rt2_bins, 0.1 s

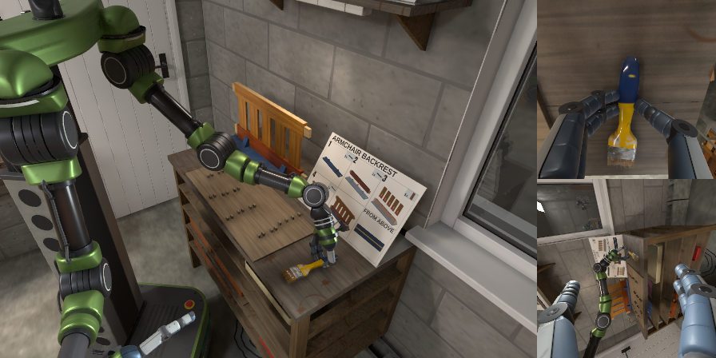R 402 -459 218, 65 67 -35, -29 -21 -93, 126, tips 0 -75 146, 12 74 147, -12 74 147. L 716 -32 16, 0 0 -100, 52 -85 0, 17, tips 0 18 144, 12 -17 146, -12 -15 146. Base. Camera 617 -818 901, -8 81 -59, 100 10 0

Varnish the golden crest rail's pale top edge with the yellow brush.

0 128 128 128 128 128 128 0 128 128 128 128 128 128 128 128 128 128 128 128 128 128 128 250 128 128 128 128 128 128 128 128 128 128 128 128
